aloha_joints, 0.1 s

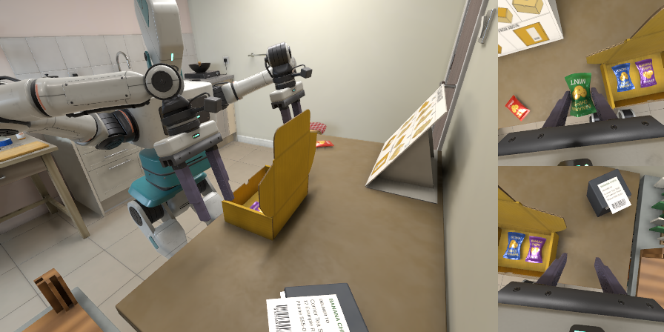R joints 130 47 -114 102 -76 78 45, 514 -233 151, 31 3 -95, 10 -100 0, 69. L joints 113 39 -88 101 -82 101 63, 479 182 160, 22 7 -97, 1 -100 -7, 51. Torso joints 218. Camera 849 -502 451, -59 67 -45, 78 63 -7
[1.965, 0.676, -1.531, 1.770, -1.439, 1.757, 1.096, 0.40, 2.270, 0.825, -1.993, 1.781, -1.322, 1.370, 0.782, 0.54, 0.218]

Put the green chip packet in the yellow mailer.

[1.945, 0.540, -1.530, 1.769, -1.458, 1.713, 1.276, 0.40, 2.270, 0.826, -1.992, 1.781, -1.322, 1.369, 0.781, 0.54, 0.218]
